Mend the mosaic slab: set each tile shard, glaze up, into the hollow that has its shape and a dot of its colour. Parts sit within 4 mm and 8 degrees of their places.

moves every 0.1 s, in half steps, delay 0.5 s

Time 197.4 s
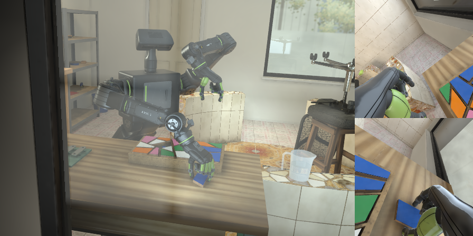C517 R528638528501600499591499458032t515514625i515578625m507544574r490540566l478539559e436576565 L542581607501600499403502523040t515491624i515416625m506457574r490460566l479460559e561527675

Rt500510498i501491498m500500497r500500497l501500497
R501494502t500512498i501488498
R500478504i501489498m500500497r500500497
R498454507499496498500t501512498i501488498m500500497r500500497l501501497
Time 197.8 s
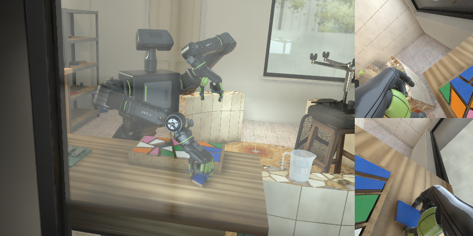C517 R528638529501600499591499458026t515517625i515573626m507544574r490540566l478539559e435576565 L542581608501600499403502523040t515491624i515416625m506457574r490460566l479460559e561527675

R491424516499482498500m500500497r500500497
R484402530500466500500m500500497e475474503
R476394548500444500500m500500497r500500497l500500498e474474504
R466402562500424500500
R459420572500414500500m500500497r500501497l500500498
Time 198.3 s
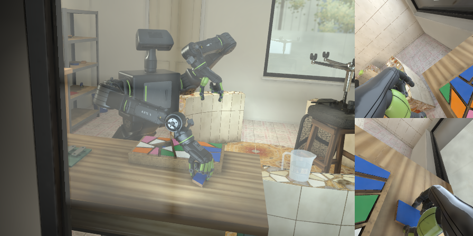C517 R528636529501600499591499458025t515518624i515572625m507544571r490540563l479539557e435575565 L542581607501600499403502523040t515491624i515416625m506457574r490460566l479460559e561527675

R458436574501410502500
R456454575501408502500e506502500
R457466577503408501500m500501498r499501499l500501499e513498501
R457476577503408501500
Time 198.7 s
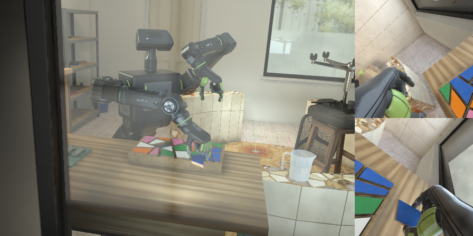C517 R524618534502600499598498481024t515518624i515572625m507544567r491540560l479540554e430570565 L542581608501600499403502523040t515491624i515416625m506457574r490460566l479460559e561527675

R459484576501410502500
R459494576501410502500t500512498i502487497r500502499l500501499
R458504574501408502500e522508500
R456518575501408502500e519510499
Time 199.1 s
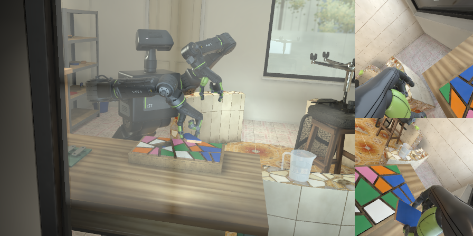C517 R516605547502600498593499537024t516519624i515572625m507544565r491541557l479540552e427570565 L542581607501600499403502523040t515491624i515416625m506457574r490460566l479460559e561527675

R457530577501410502500e521512498
R458552574501414502500e520528497
R462570568501418502500e516538496
R472578549501440502500e514534497
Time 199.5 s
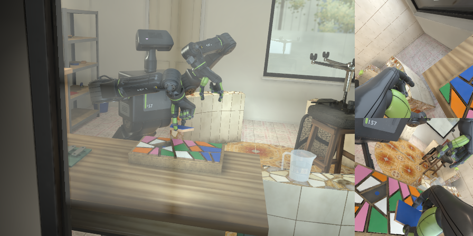C517 R506601565502600499543500591025t515519624i515572625m507545563r490542556l479541551e430571565 L542581608501600499403502523040t515491624i515416625m506457574r490460566l479460559e561527675

R483576532501464502500e508516499
R491560516501484502500e502510499
R497536508500494500500e502510499
R500516504e502508499
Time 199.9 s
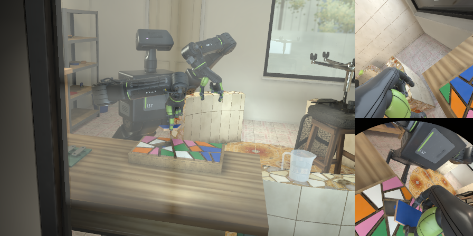C517 R497608580503600499478501598025t515518624i516572625m507545563r490543556l478542551e433574565 L542581608501600499403502523040t515491624i515416625m506457574r490460566l479460559e561527675

R499504503e500502500
hold
hold
R498502505t501511498i501490498
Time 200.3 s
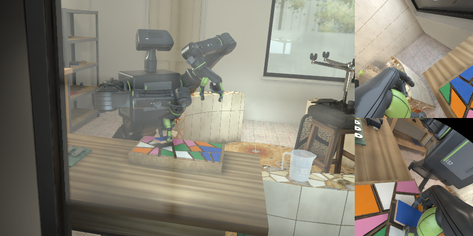C517 R492623587502600500449501586025t515518624i516572625m507545563r490543556l478542551e435579564 L542581608501600499403502523040t515491624i515416625m506457574r490460566l479460559e561527675

R498506505501498502500t500508499i500492499
R498506505t500506499i500494499m500500501r500500501l500500501
R499502503500500500500t500505499i500495499m500500502r500499502l500499502
R499500503t501504499i501495499m500499503r500499503l501499503
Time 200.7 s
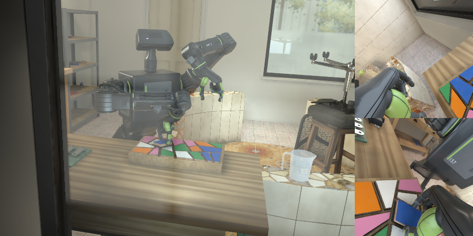C517 R492626588502600500448501585025t515518624i516572625m507545563r490543556l478542551e435580564 L542581608501600499403502523040t515491624i515416625m506457574r490460566l479460559e561527675

Rt501504500i501496500m500499504r500499503l501499503
Rt500503500m500499504r500499503
Ri500497500r500499503l500499502
Rt500502500i500498500r500500501
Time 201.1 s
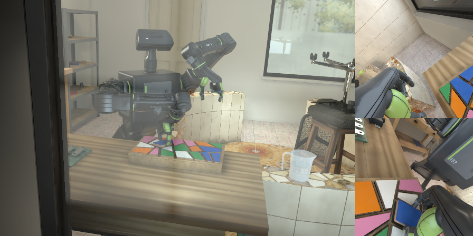C517 R492627588501600500447500585025t515518624i515573625m507545563r490543556l478542551e435580564 L542581608501600499403502523040t515491624i515416625m506457574r490460566l479460559e561527675

Rt500501500i500499500m500500499r500500499l500500499
Rt500499500i500501500m500500498
Rt500497500i500503500
R501494502
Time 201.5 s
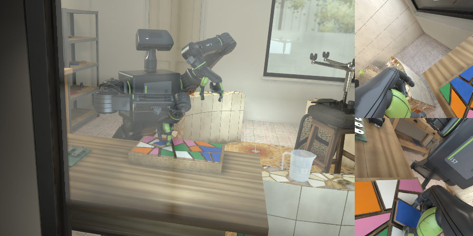C517 R492627588501600500448501585026t515517624i515573626m507544567r490542560l479540554e435580564 L542581608501600499403502523040t515491624i515416625m506457574r490460566l479460559e561527675

R501476502t500498500
R499462503t500501500i500503500m500500501r500500501l500500501
R499470503t500502500i500502500m500500504r500500502l500500503
Rm500500506r500500503
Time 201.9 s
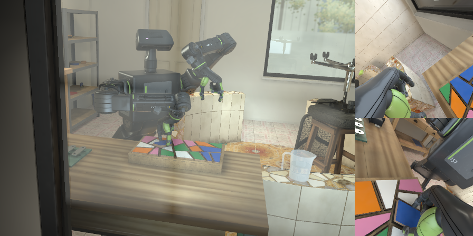C517 R492627588501600500448501585027t515516624i515573626m507544567r490541560l478540554e435580564 L542581608501600499403502523040t515491624i515416625m506457574r490460566l479460559e561527675

Rr499501503l500500503
Rm500500504r500500502
R498496501t500495500i500505500r500500502l500500502
R493482498500506500500t500483500i500517500r500500502
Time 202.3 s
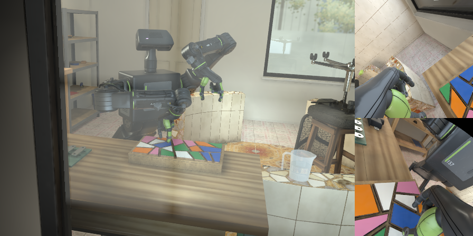C517 R492622588502600500448501585030t515515624i515577626m507544567r490541560l478540554e435579564 L542581608501600499403502523040t515491624i515416625m506457574r490460566l479460559e561527675

R487468494499516498500t500474499i500524499r500500502
R471454486499536498500i500521498r500499501l501499501e449476501
R453446473500554500500r500499501e418474504
R441444465501568502500r500499501e399480509
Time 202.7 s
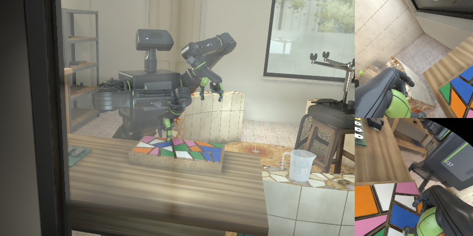C517 R492622588501600500448501585029t515516624i515577626m507543573r490541563l478540558e435578564 L542581607501600499403502523040t515491624i515416625m506457574r490460566l479460559e561527675

R436446463500576500500e389488517
R435448461500582500500e388490526
R435452459500582500500
R433454460500584500500
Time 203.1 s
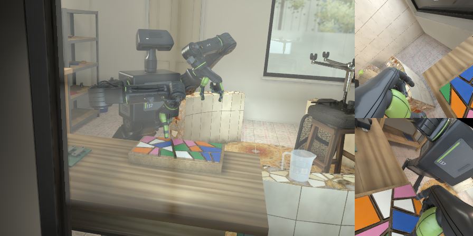C517 R488615586502600499465501594066t515491624i515602625m507543574r490541565l478539559e429575564 L542581608501600499403501523040t515491624i515416625m506457574r490460566l479460559e561527675

R433454460499584503500
R433456460501584502500
R434458457500584500500
R432458458498584501500
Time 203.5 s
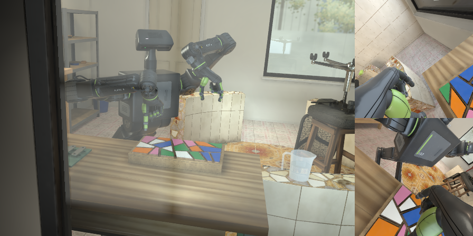C517 R476605578502600499514501599069t515489623i515604624m507543574r490540566l479539559e405572568 L541581607501600499403502523040t515491624i515416625m506457574r490460566l479460559e561527675

R433460460499584503500
R435462461498582501500
R438464462500578500500
R446468467500568500500
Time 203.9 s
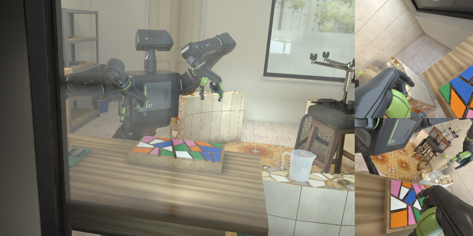C517 R459594567501600499575500566069t515489623i515604624m507543574r490540566l479539559e384574577 L541581607501600499403502523040t515491624i515416625m506457574r490460566l479460559e562527675

R458474474498556501500
R472482483498538501500
R484490491500524500500
R492494497
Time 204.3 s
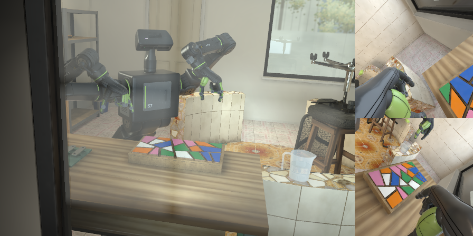C517 R445586557501600498599499511069t515489623i515604624m507543574r490540566l479539559e371578587 L541581607501600499403502523040t515491624i515416625m506457574r490460566l479460559e562527675

hold
R501498502499500503500
hold
hold
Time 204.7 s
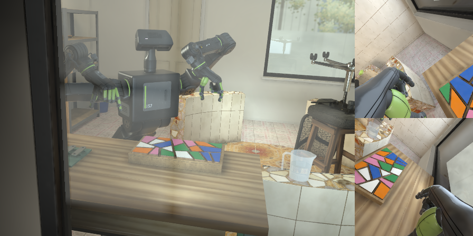C517 R436582552501600498597498474069t515489623i515604624m507543574r490540566l479539559e366580592 L541581608501600499403502523040t515491624i515416625m506457574r490460566l479460559e562527675

hold
hold
R503498503
hold
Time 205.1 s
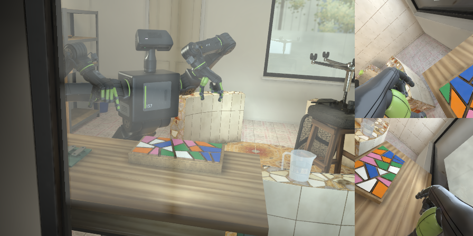C517 R435582551501600498596499471069t515489623i515604624m507543574r490540566l479539559e366580592 L542581608501600499403502523040t515491624i515416625m506457574r490460566l479460559e562527675

hold
hold
hold
hold
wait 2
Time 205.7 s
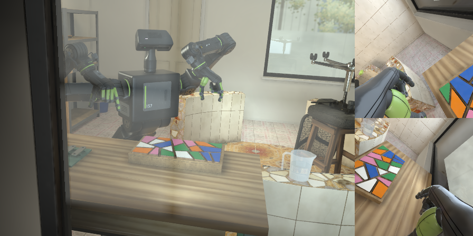C517 R436582551500600498596499471069t515489623i515604624m507543574r490540566l479539559e366580592 L541581608501600499403502523040t515491624i515416625m506457574r490460566l479460559e562527675

hold
hold
hold
hold
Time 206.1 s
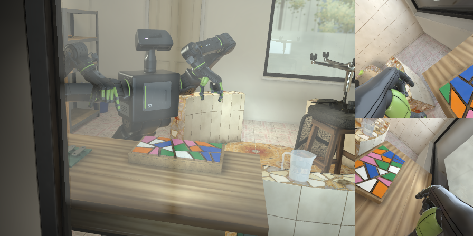C517 R436582551500600498596499471069t515489623i515604624m507543574r490540566l479539559e366580592 L541581608501600499403502523040t515491624i515416625m506457574r490460566l479460559e562527675

hold
hold
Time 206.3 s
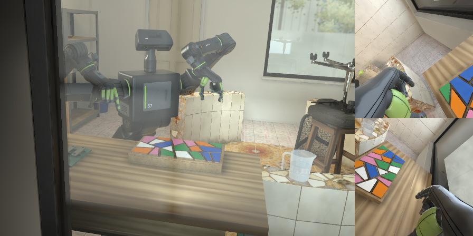C517 R436582551500600498596499471069t515489623i515604624m507543574r490540566l479539559e366580592 L541581608501600499403502523040t515491624i515416625m506457574r490460566l479460559e562527675

hold
hold
hold
hold
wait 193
done
